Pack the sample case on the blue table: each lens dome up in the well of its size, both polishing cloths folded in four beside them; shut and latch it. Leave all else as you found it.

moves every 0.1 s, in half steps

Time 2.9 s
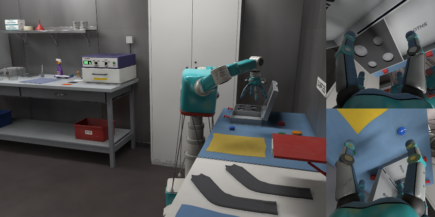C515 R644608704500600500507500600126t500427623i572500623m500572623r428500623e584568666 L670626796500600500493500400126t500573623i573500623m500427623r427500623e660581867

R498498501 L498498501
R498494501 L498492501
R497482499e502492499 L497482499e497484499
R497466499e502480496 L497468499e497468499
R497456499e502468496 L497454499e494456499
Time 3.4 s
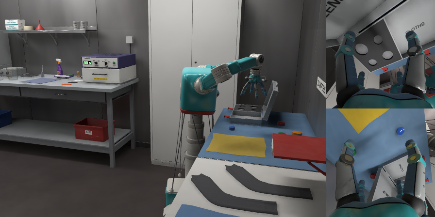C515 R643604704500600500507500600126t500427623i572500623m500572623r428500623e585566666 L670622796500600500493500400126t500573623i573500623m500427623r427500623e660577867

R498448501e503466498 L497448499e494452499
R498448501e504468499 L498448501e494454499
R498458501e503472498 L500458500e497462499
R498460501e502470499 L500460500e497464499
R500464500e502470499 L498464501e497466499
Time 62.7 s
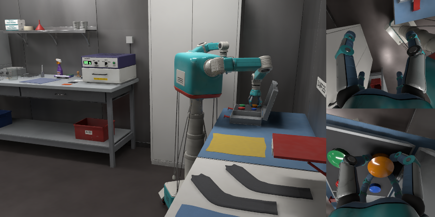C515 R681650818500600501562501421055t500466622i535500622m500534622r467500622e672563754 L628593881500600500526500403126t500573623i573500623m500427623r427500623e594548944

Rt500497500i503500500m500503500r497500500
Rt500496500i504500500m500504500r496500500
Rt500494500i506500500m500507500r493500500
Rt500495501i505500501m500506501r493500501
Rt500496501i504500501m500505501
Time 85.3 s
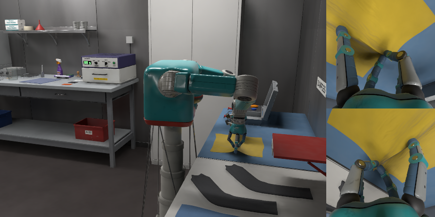C515 R600654615499600500595501469000t500486622i576500622m500498619r424500622e589566553 L615654676499600500405499532000t500518624i585500617m500508620r418500620e609585747

hold
hold
hold
R497470507 L497468507
R494440513 L494440513
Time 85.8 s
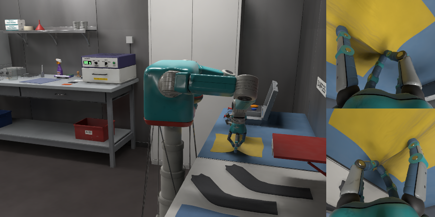C515 R600652615499600500595501469000t500486622i576500622m500498619r424500622e589564553 L615652677499600500405499532000t500519624i585500618m500509620r418500619e609584748

R493430514 L494428516
R493432514 L493432514
R495432515 L495432515
R494432516 L494432516
R494432516 L492430517
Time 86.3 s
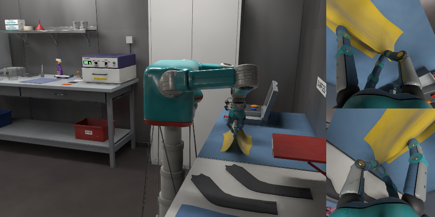C515 R599634619500600500595500469000t500486622i576500622m500498619r424500622e588553553 L614634681499600500405499532000t500519624i585500618m500509620r418500619e608573753

R493432514 L491432515
R487438516e495458511 L487438516
R479452519 L479450516
R475490516 L474490515
R477530508 L478532510
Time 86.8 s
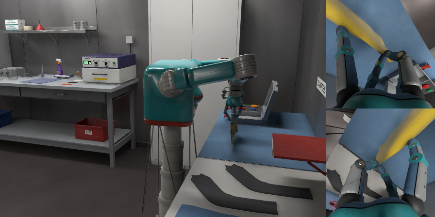C515 R595621624500600500595500469000t500486622i576500622m500498619r424500622e588545556 L610621685499600500405499532000t500519624i585500618m500509620r418500619e606565758

R499552498 L500552500
R524554493 L524554493
R539552491 L538552489
R543548489 L543550489
R543546489 L544546490
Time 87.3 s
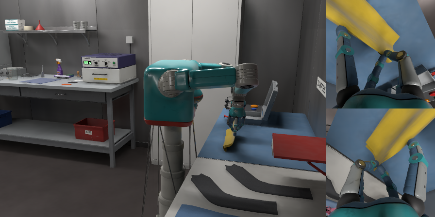C515 R600634623499600500595501469000t500486622i576500622m500498619r424500622e590555557 L615635684499600500405499532000t500519624i585500618m500509620r418500619e607574755

R546546489 L546546489
R546544489 L546544489
R546544489 L546544489
R547544488 L547542488
R549540487 L547540488
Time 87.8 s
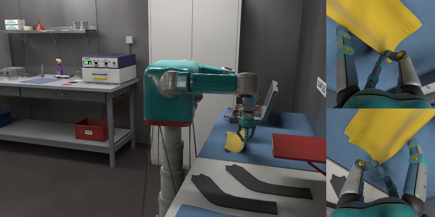C515 R614649619499600500595501469000t500486622i576500622m500498619r424500622e591565558 L629649681499600500405499532000t500519624i585500618m500509620r418500619e609581749

R549538487 L549538487
R552536488 L551536486
R552534488 L550534489
R546530489 L546530489
R527518494 L529518493
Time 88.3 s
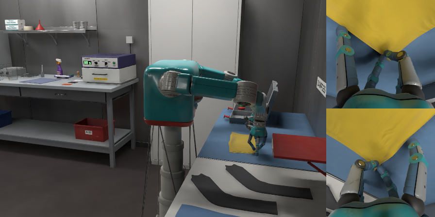C515 R628659615499600500595501469000t500486622i576500622m500498619r424500622e591574563 L643660677499600500405499532000t500519624i585500618m500509620r417500619e611587740

R511504498 L509506496
L500498500
hold
R500498500
hold
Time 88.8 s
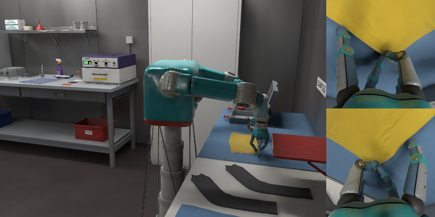C515 R630660615499600500595501469000t500486622i576500622m500498619r424500622e591575563 L645661677500600500405500532000t500518624i585500618m500509620r417500619e612587738

hold
Rt500510495i501500500m500490493r499500500 L471490500500474500500
R497496499t500503498i508500496m500502499r492500496 L444484499500448500500
Rt500494500i514500492m500518503r485500491 L433482496499438498500t500484492
R498494501t500490501i512500493m500526504 L432484492501438497500m500513491
